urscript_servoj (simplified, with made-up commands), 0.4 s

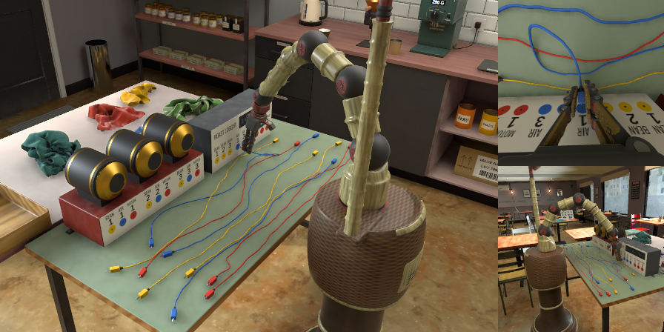R joints 20 28 35 76 14 27 -36, 692 -204 66, 25 2 -97, -8 100 0, 13. Torso joints 307. Base. Camera -507 1333 1135, 53 -68 -51, -78 -62 1
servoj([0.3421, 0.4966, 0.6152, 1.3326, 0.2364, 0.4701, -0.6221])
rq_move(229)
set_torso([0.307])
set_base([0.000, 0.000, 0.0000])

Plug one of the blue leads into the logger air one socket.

servoj([0.3212, 0.5600, 0.5567, 1.2721, 0.1296, 0.5885, -0.5059])
rq_move(255)
set_base([0.000, 0.000, 0.0001])
